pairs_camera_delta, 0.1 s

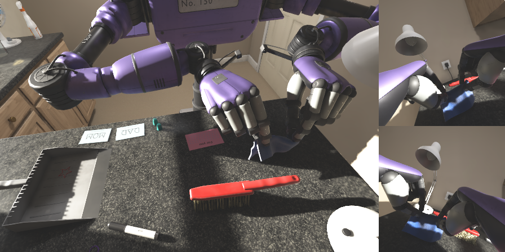R 205 34 533, 49 86 16, 6 15 -99, 0, tips 28 71 215, 29 99 218, 12 79 110, -18 75 98, -39 73 89. L 308 19 537, -25 95 17, -6 -19 98, 0, tips 27 -70 216, 29 -98 218, 11 -79 109, -17 -75 98, -38 -73 89. Camera 1423, -7 -71 -70

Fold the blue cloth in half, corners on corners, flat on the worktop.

R: position x=-2 y=+1 z=+19 rotation rx=-3.9 ry=+0.5 rz=-0.1 thumb thumb_x=+0 thumb_y=+8 thumb_z=-3 index index_x=+2 index_y=-12 index_z=-4 middle middle_x=+0 middle_y=+0 middle_z=+0 ring ring_x=+0 ring_y=+0 ring_z=+0 little little_x=+1 little_y=-1 little_z=+0 | L: position x=+0 y=+1 z=+19 rotation rx=-3.9 ry=+0.5 rz=-0.1 thumb thumb_x=+1 thumb_y=-9 thumb_z=-3 index index_x=+2 index_y=+10 index_z=-3 middle middle_x=+0 middle_y=+0 middle_z=+0 ring ring_x=-1 ring_y=+0 ring_z=+0 little little_x=+1 little_y=+0 little_z=+0
